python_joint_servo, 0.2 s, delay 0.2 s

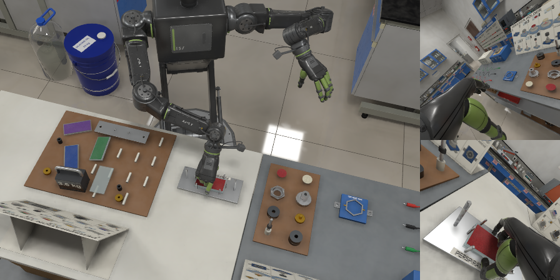R joints 78 -1 -95 60 44 -80 92, 608 22 18, 1 -1 -100, 92 -39 1, 35, tips 15 12 113, 15 79 112, 6 45 62, -11 43 56, -22 42 51. L joints 11 85 17 133 56 -95 64, 399 422 270, 22 13 -97, -83 -49 -26, 96, tips 15 12 123, 21 -106 124, 4 -106 125, -13 -107 122, -28 -104 102. Torso joints 421. Base. Camera 1398 -103 1510, -55 8 -83, 12 99 2
right.servo_j([1.369, -0.009, -1.651, 1.051, 0.767, -1.388, 1.602])
right.gripper.move(0.035)
right.move_thumb(0.015, 0.012, 0.113)
right.move_index(0.015, 0.079, 0.112)
right.move_middle(0.006, 0.045, 0.062)
right.move_ring(-0.011, 0.043, 0.056)
right.move_little(-0.022, 0.042, 0.051)
left.servo_j([0.192, 1.488, 0.290, 2.328, 0.976, -1.652, 1.118])
left.gripper.move(0.096)
left.move_thumb(0.015, 0.012, 0.123)
left.move_index(0.021, -0.106, 0.124)
left.move_middle(0.004, -0.106, 0.125)
left.move_ring(-0.013, -0.107, 0.122)
left.move_little(-0.028, -0.104, 0.102)
torso.move(0.421)
base.move(0.000, 0.000, 0.000)

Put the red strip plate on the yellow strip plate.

right.servo_j([1.367, -0.015, -1.657, 1.043, 0.762, -1.389, 1.601])
right.gripper.move(0.039)
right.move_thumb(0.015, 0.009, 0.118)
right.move_index(0.016, 0.082, 0.118)
right.move_ring(-0.011, 0.044, 0.055)
right.move_little(-0.021, 0.041, 0.052)
left.servo_j([0.192, 1.491, 0.288, 2.327, 0.977, -1.649, 1.120])
